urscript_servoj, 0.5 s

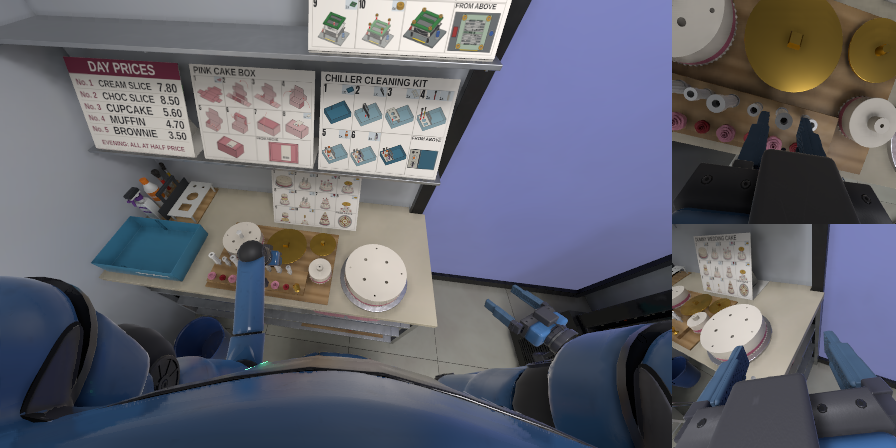R joints 78 0 107 70 -111 -80, 332 -464 291, 81 42 -41, 46 -89 -1, 94. L joints 10 -5 107 3 -82 -9, 472 273 143, 34 0 -94, 1 -100 0, 36. Torso joints 845. Base. Camera 102 5 940, 58 4 -82, 7 -100 0
servoj([1.3626, -0.0046, 1.8698, 1.2184, -1.9360, -1.3952]) # right
rq_move(0) # right
servoj([0.1781, -0.0928, 1.8679, 0.0588, -1.4351, -0.1648]) # left
rq_move(158) # left
set_torso([0.845])
set_base([0.000, 0.000, 0.0000])

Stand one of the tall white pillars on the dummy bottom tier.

servoj([1.3684, -0.0088, 1.8716, 1.2249, -1.9290, -1.4050]) # right
servoj([0.1732, -0.1001, 1.8440, 0.0551, -1.3946, -0.1534]) # left
set_base([0.000, 0.000, -0.0002])
